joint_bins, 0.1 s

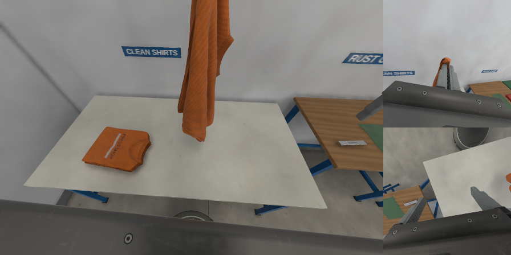R joints -13 134 15 110 -69 39 129, 407 -484 561, 0 0 -100, 0 100 0, 110. L joints 150 16 -99 98 -59 -18 -18, 584 24 910, 94 -30 -15, -30 -95 1, 3. Torso joints 933. Base. Head 5 52. Camera 125 6 822, 61 5 -79, 9 -100 0

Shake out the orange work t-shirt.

128 128 128 128 128 128 128 255 129 129 128 124 133 127 123 7 128 128 128 128 128 128
